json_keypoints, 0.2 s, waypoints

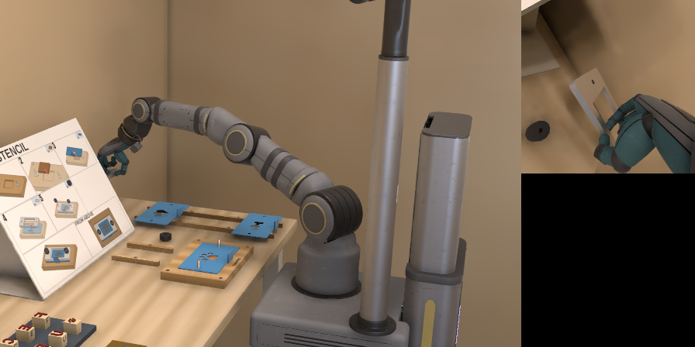R 671 -259 941, 1 -24 -97, 100 6 0, 1, tips 14 29 90, 15 47 92, 6 37 53. Base. Camera -216 1600 1549, 25 -93 -28, -96 -27 4
{"arm": {"points": [669.6, -230.0, 1057.3, 660.6, -259.2, 940.8, 681.6, -258.0, 940.8], "thumb": [14.0, 28.5, 90.2], "index": [15.4, 47.0, 92.0], "middle": [5.6, 37.3, 53.2]}, "base": [0.0, 0.0, 0.000]}

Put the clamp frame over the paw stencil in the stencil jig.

{"arm": {"points": [669.5, -230.4, 1058.7, 661.1, -259.5, 942.2, 681.1, -258.3, 942.2], "thumb": [17.0, 43.5, 81.2], "index": [18.8, 32.5, 81.6], "middle": [5.6, 37.0, 53.3]}, "base": [0.2, 0.0, 0.000]}
